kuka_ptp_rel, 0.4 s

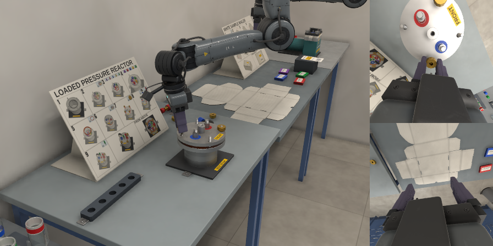R joints -40 12 -7 138 31 -98 -18, 200 -270 1099, 0 0 -100, 0 -100 0, 94. L joints -11 -4 35 95 48 -95 136, 205 457 960, -13 -11 -99, -65 76 0, 27. Torso joints 726. Base. Camera -324 1457 1510, 41 -80 -43, -89 -46 1

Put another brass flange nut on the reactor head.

R: PTP_REL {A1 0.07, A2 0.00, A3 0.01, A4 -0.02, A5 -0.01, A6 -0.03, A7 0.00}
L: PTP_REL {A1 0.86, A2 -0.57, A3 0.79, A4 -1.20, A5 -0.24, A6 1.22, A7 -0.56}
L: GRIP(0.3)
